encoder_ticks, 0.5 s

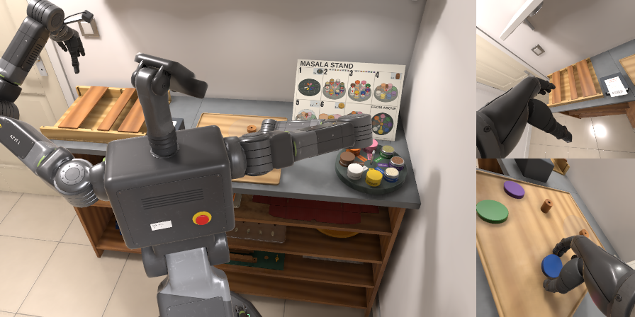R joints 61 78 -89 124 39 -44 52, 379 -298 21, -3 -1 -100, 97 24 -3, 63, tips 15 8 124, 23 86 125, 6 85 125, -10 40 66, -21 39 60. L joints 112 45 -65 90 79 -102 41, 494 242 465, 0 0 -100, -100 2 0, 96, tips 15 12 123, 21 -106 124, 4 -106 125, -13 -107 122, -28 -104 102. Torso joints 341. Base. Camera -759 -54 1053, 74 -12 -66, -20 -98 -5
2742,2935,1031,3459,2490,1544,2643,63,15,8,124,23,86,125,6,85,125,-10,40,66,-21,39,60,3319,2558,1306,3072,2945,883,2510,96,15,12,123,21,-106,124,4,-106,125,-13,-107,122,-28,-104,102,341,0,0,2048

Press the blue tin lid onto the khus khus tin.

2738,2933,1030,3455,2485,1547,2645,52,15,13,124,23,80,125,6,80,125,-10,40,66,-21,39,60,3319,2558,1306,3072,2945,883,2510,96,15,12,123,21,-106,124,4,-106,125,-13,-107,122,-28,-104,102,341,0,0,2048
